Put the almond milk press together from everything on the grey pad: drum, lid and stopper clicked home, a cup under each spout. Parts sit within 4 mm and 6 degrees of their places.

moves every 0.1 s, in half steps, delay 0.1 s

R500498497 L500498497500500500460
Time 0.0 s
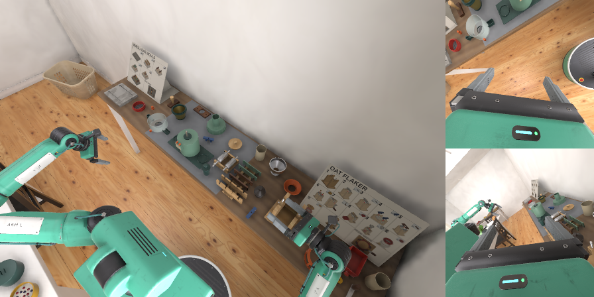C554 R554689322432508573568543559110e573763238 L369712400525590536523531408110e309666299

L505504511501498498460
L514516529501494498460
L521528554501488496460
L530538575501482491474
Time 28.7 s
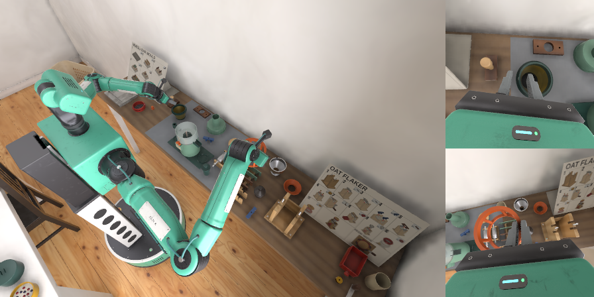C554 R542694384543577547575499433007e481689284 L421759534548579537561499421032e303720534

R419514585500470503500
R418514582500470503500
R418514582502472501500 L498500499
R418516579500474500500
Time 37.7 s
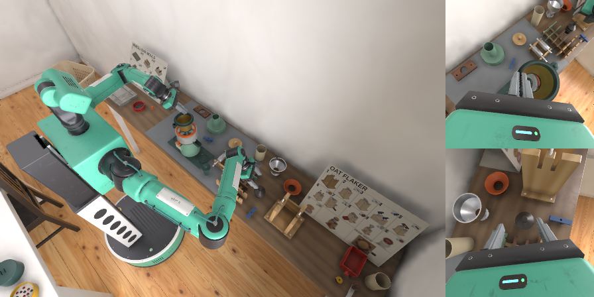C554 R551758379554582479467498406070e496695303 L454715465561579495492499400004e359701531

R505512493
hold
R497498500
hold
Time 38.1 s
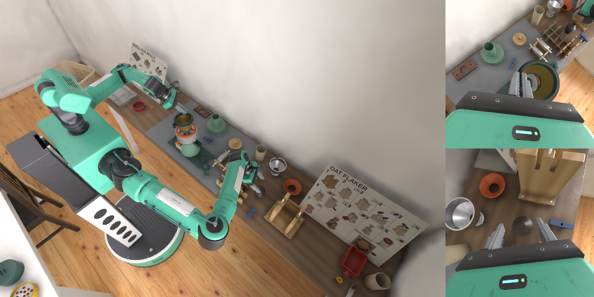C554 R553761377554581479467498406070e495695303 L454715465561579495492499400004e359701531

hold
hold
R496496502
hold
L494498501
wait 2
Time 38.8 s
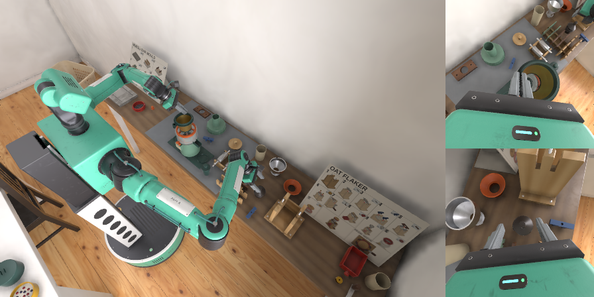C554 R552760378554581479467498406070e496695303 L454715465561579495492499400004e358701531

hold
L500502497504500501500
L501506496509500501500
L501510496
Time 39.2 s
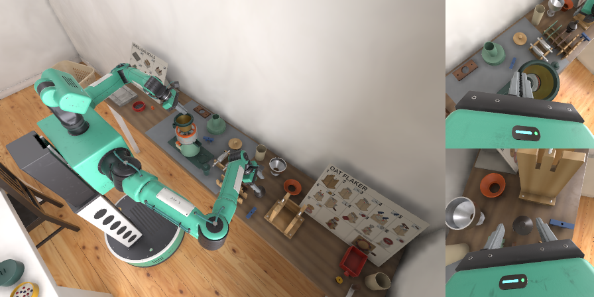C554 R552760378554581479467498406070e496695303 L454716465560580498492503400004e360700530

L497514498502500501500
L496522499
L497524500
L497526500
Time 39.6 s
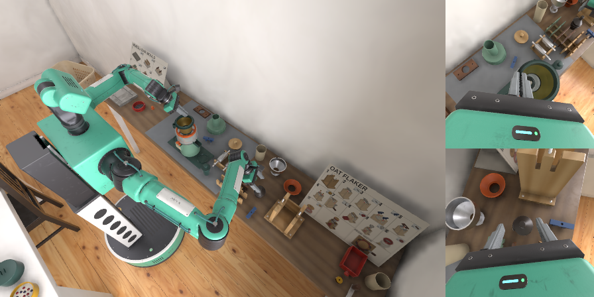C554 R552760378554581479467498406070e496695303 L454721465560580498492503400004e360702530

L496528499
L496530499
L496528499
L497526500
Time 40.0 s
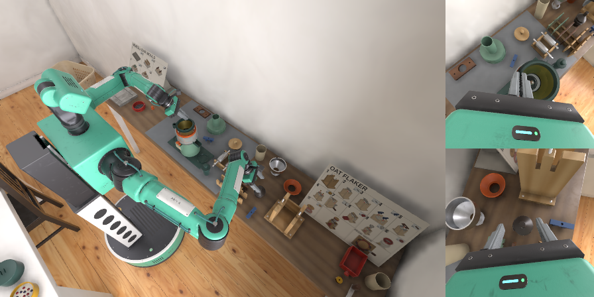C554 R552760378554581479467498406070e496695303 L454728465560580498492503400004e358707530

L497522500
L496518499
L497514498
hold
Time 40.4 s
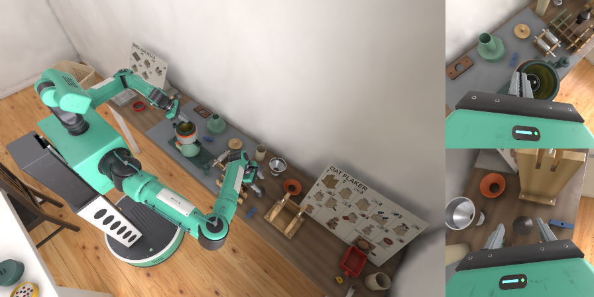C554 R552760378554581479467498406070e496695303 L454732465560580498493503400004e358710530

L497500500
hold
hold
R501510496500500500476
R504522491
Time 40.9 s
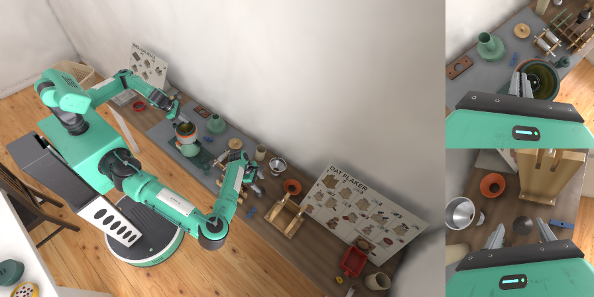C554 R553761378554581479467498406070e495695303 L454732465560580498492503400004e357710530

R503530492503502500500
R501532496e508500510
R498528499
R499516502
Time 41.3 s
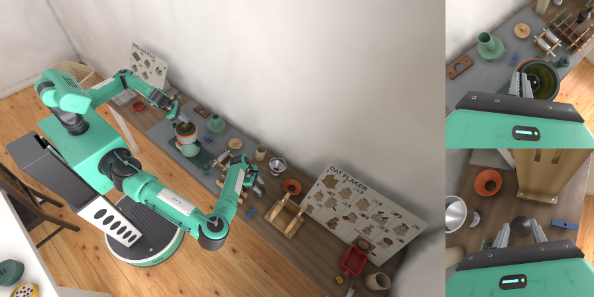C554 R554768376554582480466499406046e496695304 L454732465560580498493503400004e358710530

R497508500
R496500499
R496498499
R497498500500500500460 L497498498501500498518
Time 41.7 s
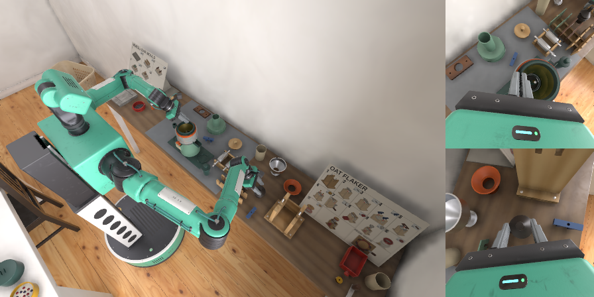C554 R553770376554582480466499406046e496696304 L454732465560580498493503400004e358710530

R497498500500500500460
R497496500500500500460 L497498500500500500500
hold
hold
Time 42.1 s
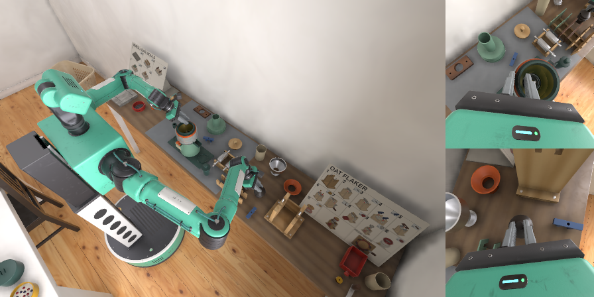C554 R553770376554582480466499406017e496696304 L454732465560580499493504400022e358710530

hold
R497482500500498500500 L497488500
R497460500500496500500 L499472502
R493430503500490500500 L510466510500496500500
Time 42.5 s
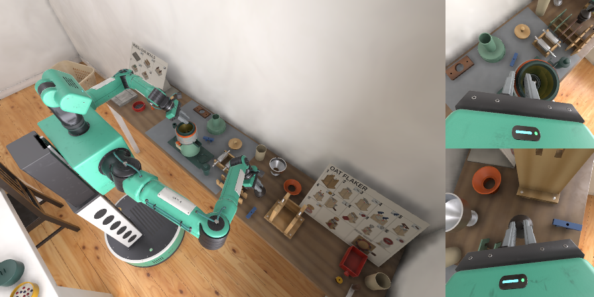C554 R553766376554582481467499405017e496695303 L455730465560580499493504400022e358708530

R490406508500482500500 L529476528500492500500
R484394513500476497500 L548492546500488497500e512490496
R475392522500472497500 L562508558500484497500
R465396529500468500500 L569520565500480497500
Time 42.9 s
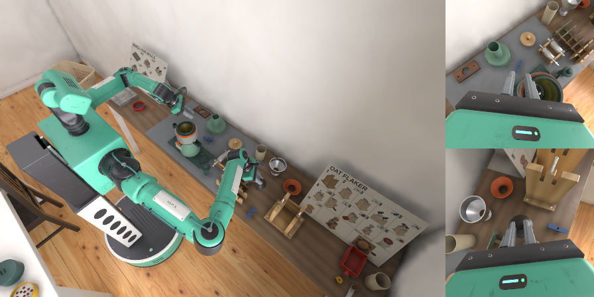C554 R550745380557581490484499401017e492692297 L465728474560580504501503400022e361706529

R458404536500464500500 L571528567498478496500
R450412540500462500500 L567534564499476494540
R445420544500462500500 L564538565499476494540
R441430546500464500500 L562546561499476494540
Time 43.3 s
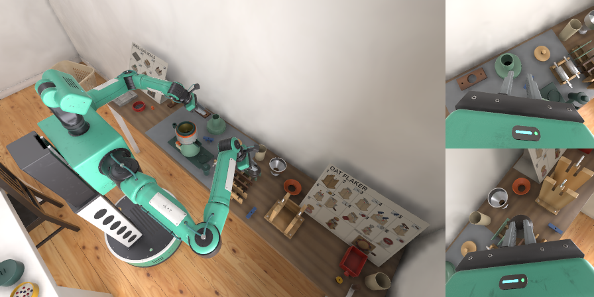C554 R540726388557582507513499401017e490690295 L481735488561578513519502402049e367710525

R438440550500464500500 L557554557501478496533
R434448552500462500500 L547556545500482497500
R433454553500462500500 L531556532500488497500
R432458552503462500500 L516550519
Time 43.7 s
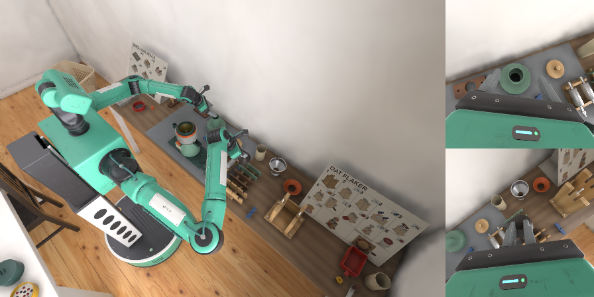C554 R527715399553582522540499408017e492689297 L492748498560578520531500405082e372716520

R429462553503462500500 L506538509501498498500
R428466554500462500500e515486528 L499524502
R427470556500462500500 L498510499
R427474556500462500500
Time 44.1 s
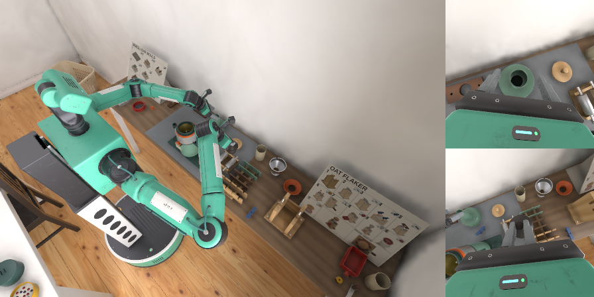C554 R512707411544582537564500423017e495687302 L493754500560577521532501405082e372719519

R424480556500462500500
R421480557502462501500
R418482557502462501500
R414486560500464500500
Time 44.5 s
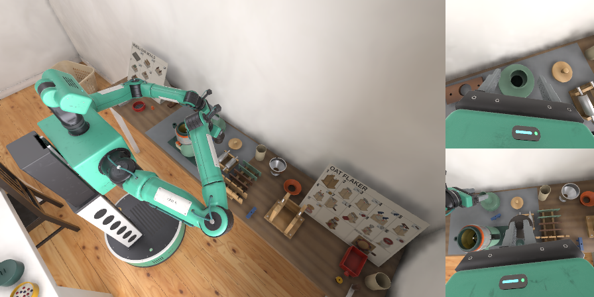C554 R495704424531582549584501445017e501685312 L493754500560577521532501405082e372719519

R411492564500464500500e529486570
R407496567500462500500e528484571
R405500565501464498500e526486582
R404506564502468501500e523488589
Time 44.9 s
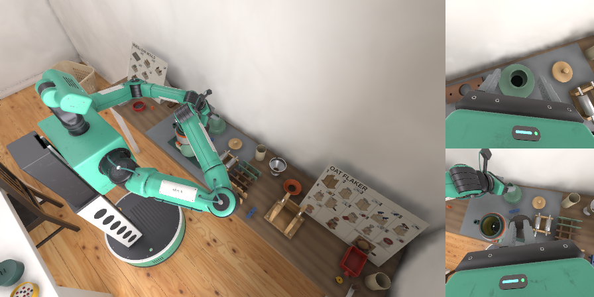C554 R476703438517582555595500470017e507681329 L493754500560577521532501405082e372719519

R404514567502470501500
R412524563500476500500
R422534555500484500500
R441544539502490501500
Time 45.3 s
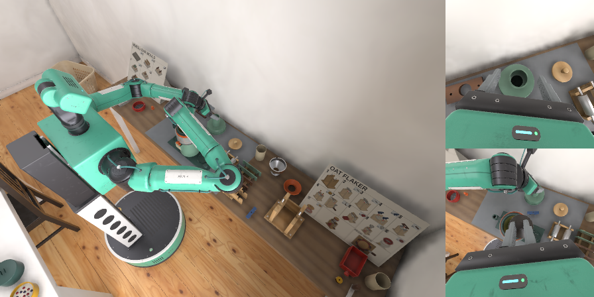C554 R457709452507582557599501487017e510681351 L493754500560577521532501405082e372719519

R467558519
R488556504e500528510
R496544499e501520498
R497528500
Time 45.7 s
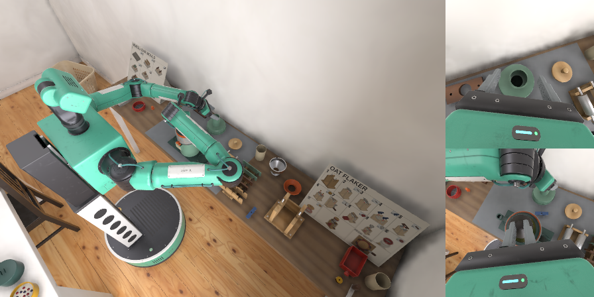C554 R453720455505581558599502489017e511686355 L493754500560577521532501405082e372718519

hold
hold
hold
hold
R496502495500498497500
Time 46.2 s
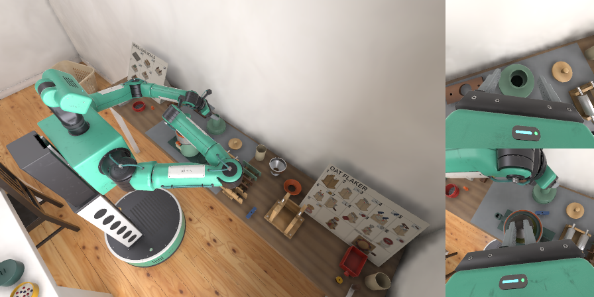C554 R453722455505581558599502489017e511687355 L493754500560577521532501405082e372719519

R495506494
R496510495498498499500
R497512498
R497514500
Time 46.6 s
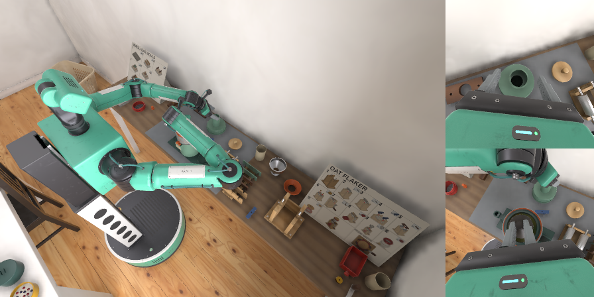C554 R453725454505582557600500491017e511688354 L493754500560577521532501405082e372719519

R497518500
R497520500
R498522499
R496520499
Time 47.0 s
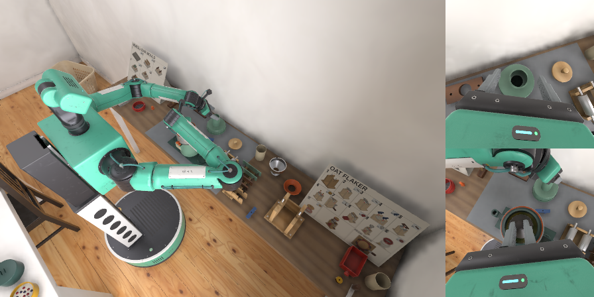C554 R453730454505582557600501491017e511691354 L493754500560577521532501405082e372719519

R497520500
R497520500
R498518499
R498512499
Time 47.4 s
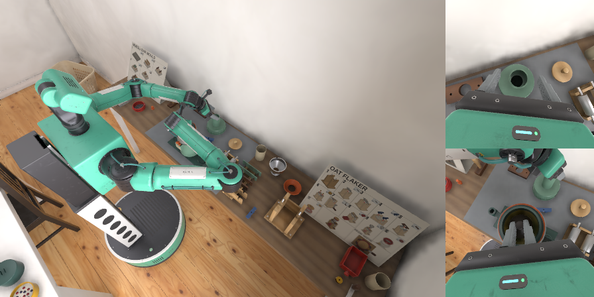C554 R453734454505582557600501491017e510694354 L493754500560577521532501405082e372719519

R497508500
R497504500
hold
hold
L505514503498498499500
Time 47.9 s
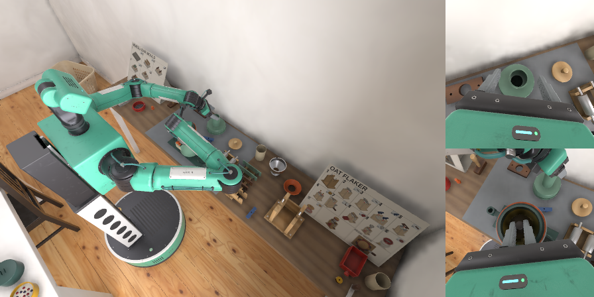C554 R453736454505582557600501491017e510695354 L493754500560577521532501405082e372719519

L514532505
L510548502498500499500
L502552501
L497542500
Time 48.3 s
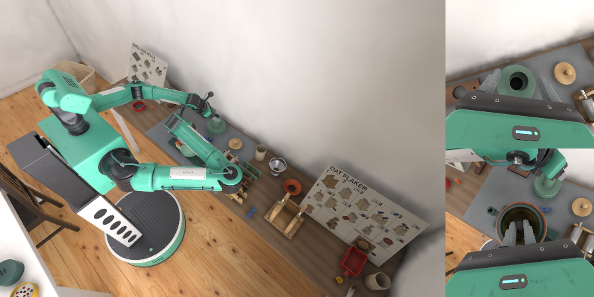C554 R453736454505582558600501491017e510695354 L495762500560577520533499406082e373723517

L496528499
L496512499
L497502500
hold
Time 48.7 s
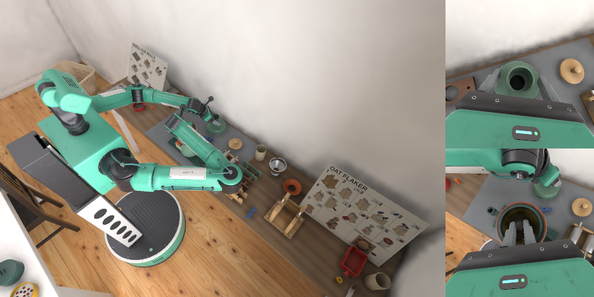C554 R453736454505582557600501491017e510695354 L495767501560577520533499406082e372726516

R497500500500500500513 L498498499500500500460
L498498499500500500460
L497498500500500500460
L497498500500500500460
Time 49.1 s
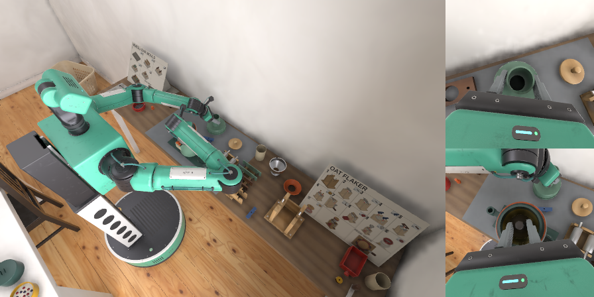C554 R453736454505582557600501491030e510695353 L495767500560577520533499406049e372726516

L496498499500500500490
L496498499500500500490
R497486498e500486500 L497484500500500500490
R497464498 L498462499
R508448499500504500500 L497434498500504500500e504464512
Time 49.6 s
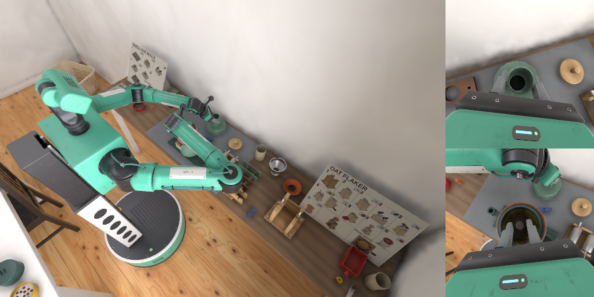C554 R453733454505582558600501491030e511693353 L495764501560577520533499406049e373724517

R527448500500510500500 L493410495500506500500e503452517
R554458496499518502500 L491396491498508499500e500450517
R583474493499524502500 L488394486500512500500
R601490488498530503500 L484396481501514498500
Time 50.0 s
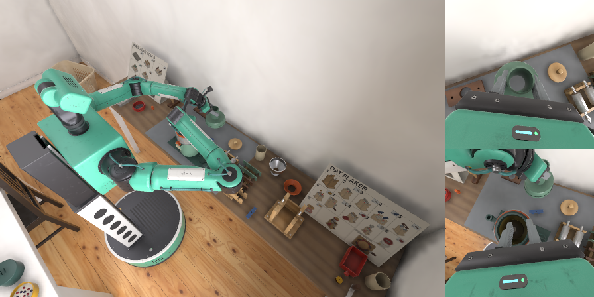C554 R465724453511582556598502478030e510688347 L493744499562577516526499404049e372713521

R605500483498532503500 L480398476501514498500
R601506481498534503540 L472400470500514500500
R595510479498536503540e494502464 L465404463500514500500e498476506
R590510480498538503540e495500472 L457412453498516499500e492460511
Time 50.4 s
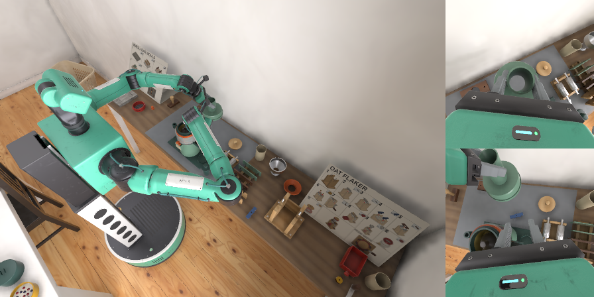C554 R488726449522584550589504454060e509690336 L488722492563577510516500401049e371705523

R585510479499536502540e496504478 L451422444498516499500
R580512476499536502536e497506480 L444432437500514500500
R577514474498536503500e498506486 L437446429500514500500
R576514472498536503500e498504489 L434460424500514500500
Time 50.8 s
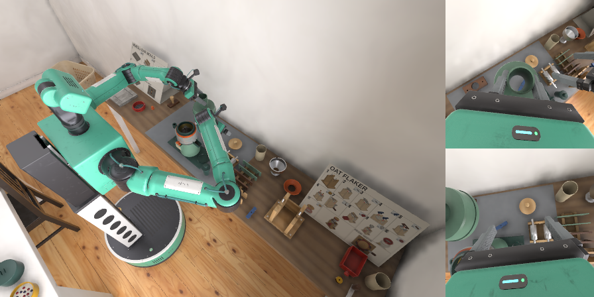C554 R506729444532585541573506432109e508690331 L477708478564576502504499400049e368696526

R573514473498536503500 L430476422500514500500
R571514472498536503500 L429492421500512500500
R570516471499536502500 L428506422497510500500
R566516468499536502500 L438520432499508502500
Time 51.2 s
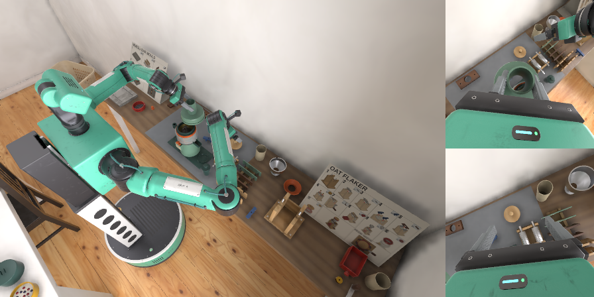C554 R523733438540587530551506414109e507691329 L462705461564576497495499400049e367695527

R566516468498536503500 L452532447
R567516467498536503500 L468536465500502500500
R566518465498536503500 L486536485
R564518464498536503500e502498504 L495526497
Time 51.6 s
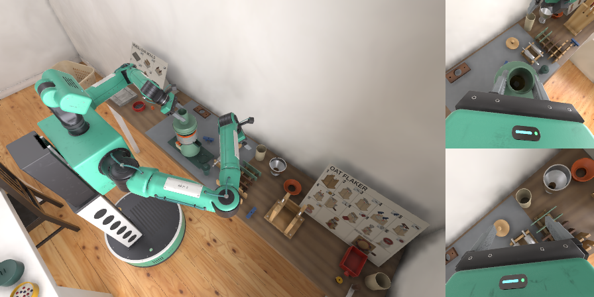C554 R538737430544588517526506404109e507693329 L455713453564577495493500400049e367699527

R562518463498536503500
R562518463499536504500
R562518460499536504500
R563520459498536503500
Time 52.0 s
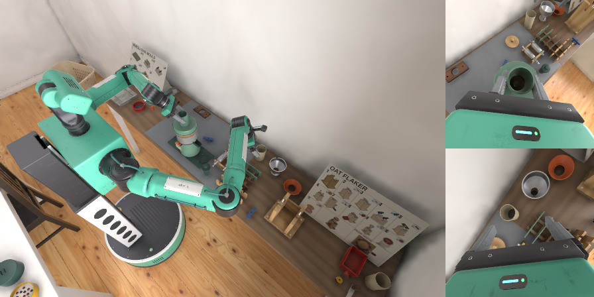C554 R553742422543590504498505400109e507693330 L455714453564577495493499400049e367700527

R561522458498536503500
R563524456499536502500
R565524453499536502500
R567526449498534503500
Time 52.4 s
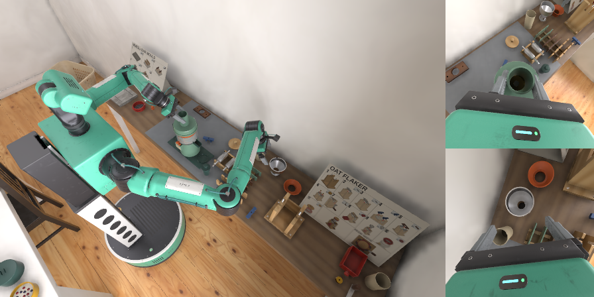C554 R568748412540591491471504404109e508695332 L455714453564577495493499400049e367700527

R568530445498534503500e506506526
R570534442498534503500e505508528
R570538439498534503500e506512533
R568542438498532503500e507516539 L496500499
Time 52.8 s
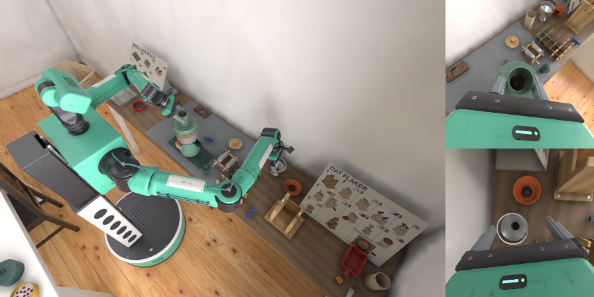C554 R583756399533592480447500415109e509697337 L455714453564577495493500400049e367700527

R565544438497528500500
R556548444498520499500
R544550455500510500500
R526544470500504500500
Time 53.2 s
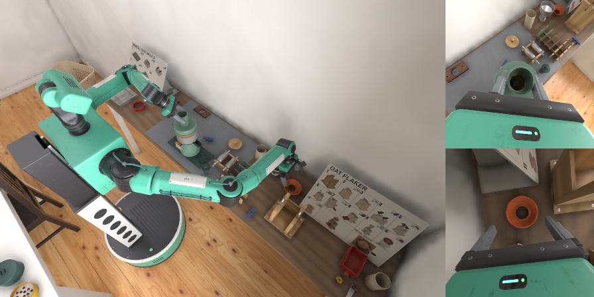C554 R596767387527593474434498425109e509701344 L455715453564577495493499400049e367700527

R510536485
R502522497
R497508500
hold
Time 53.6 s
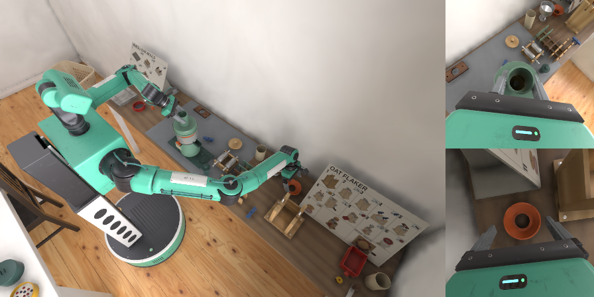C554 R598773385527592474434498425109e509704346 L455715453564577495493499400049e367700527

hold
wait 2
R497496500 L497502500
L499506502
L497508500
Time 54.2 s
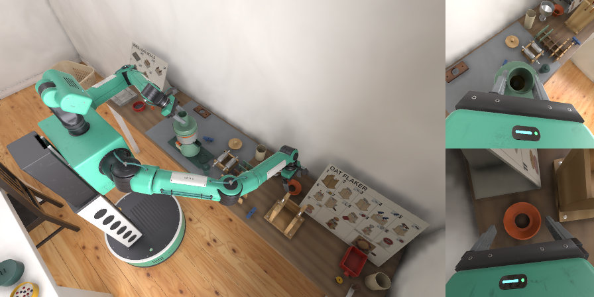C554 R598773385528592474434499425109e509704346 L455715453564577495493500400049e366701527

L496508499
L496510499
L497512500
L497512500500500500500
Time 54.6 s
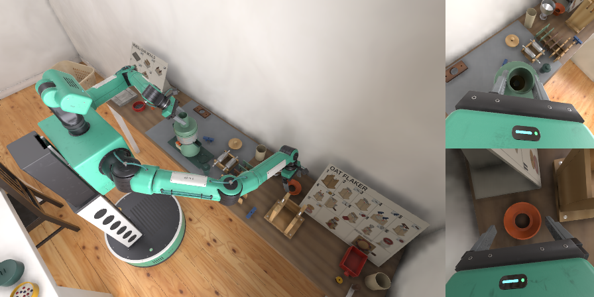C554 R598773385528592474434499425109e509704346 L455718454564577495493499400049e366703527

L496510499
L496510499
L497508500
L497510500
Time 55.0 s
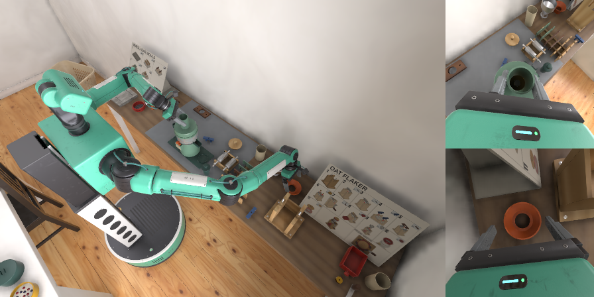C554 R598773385528592474434499425109e509704346 L455721454564577495493499400049e365705527

L497512500
L497518500
L497522500
hold
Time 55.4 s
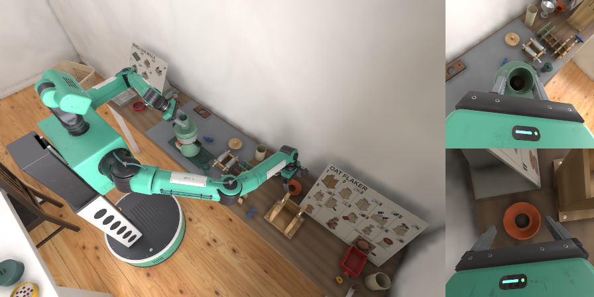C554 R598773385528592474434499425109e509704346 L455721453564576495493500400050e365705527

hold
L497512500499500504500
L497504500501500506500
L497498500
L497494500
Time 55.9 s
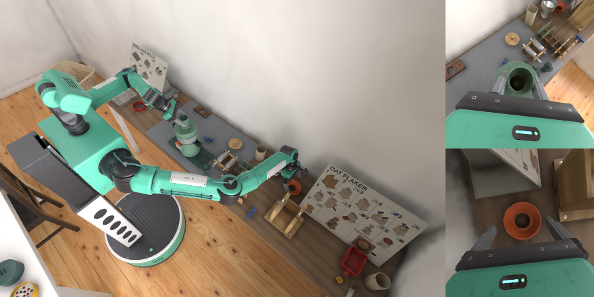C554 R598773385528592474434499425109e509704346 L455721453564577495493500400050e366705527

hold
L497494500500500503500
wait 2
R500510490
R503522482 L498496499
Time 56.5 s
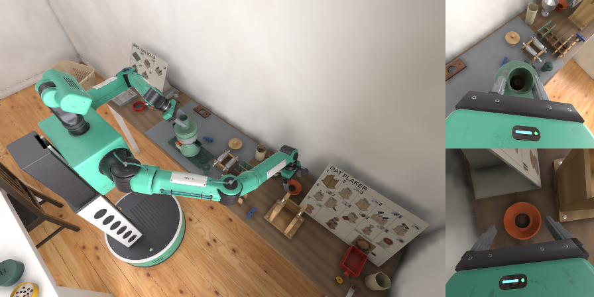C554 R598773385528592474434499425109e509704345 L455721453563578496493500400049e366705527

R502532487500498500500 L498498499
R499536494
R497532498
R498520499
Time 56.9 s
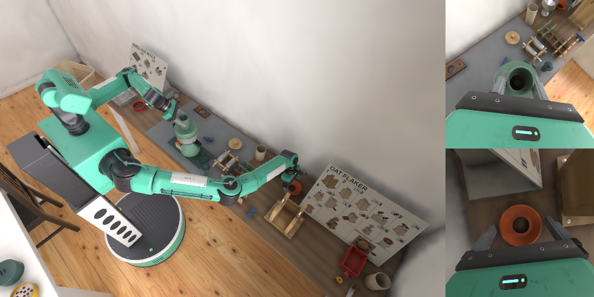C554 R599781383528592474434498425109e509708347 L455721453563578496493500400049e366705527

R497508500
hold
hold
R498496499501500498460 L498498499500500500520
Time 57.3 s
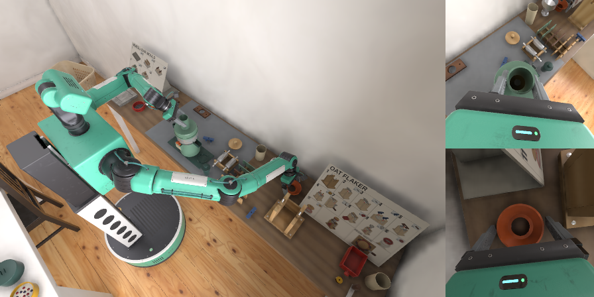C554 R599783383528592474434498425109e509708347 L455721453563578496493500400049e366705526

R498496499501500498460
R496498499500500500460
R496498499500500500490
R496484499500500500490 L496486502
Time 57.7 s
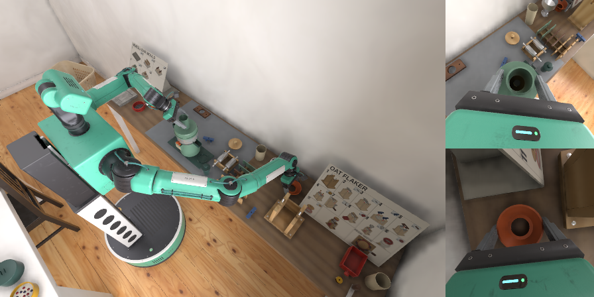C554 R599783382528592474434499425093e509708347 L455721453563578496493500400069e366704526

R496462499500496500490 L497462500
R489434505500490500500 L493440503500498500500
R477412508500482500500 L488426511500494500500
R464400516500474500500 L472438529499490502500e480456515
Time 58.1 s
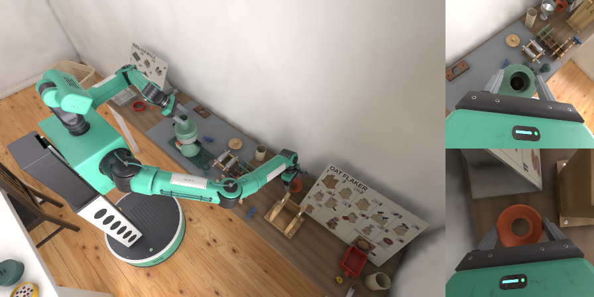C554 R597771384530592476440499420093e509703340 L454710454563578497495500400069e367698527

R451404524500468500500 L452464552499486502500e453474526
R440414529500464500500 L436492570500482500500
R437424531500464500500 L428516582499478502500
R435434533499464502500 L427530583500474503472
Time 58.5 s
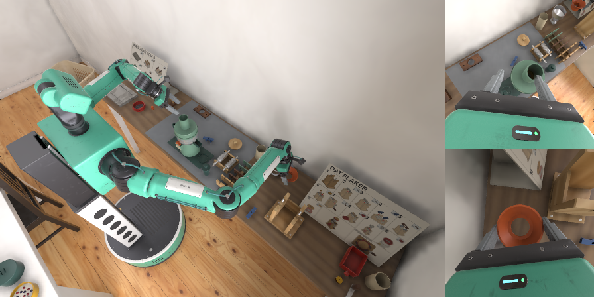C554 R586752390536592485463499407093e506696327 L442708469562578504509499400069e352696534

R437442534499462502500 L428540579500472503500
R437448531500462503500 L429546577500470503500
R437452531502464501500 L429548577500468503500
R437454531500464500500 L429550577499466502500
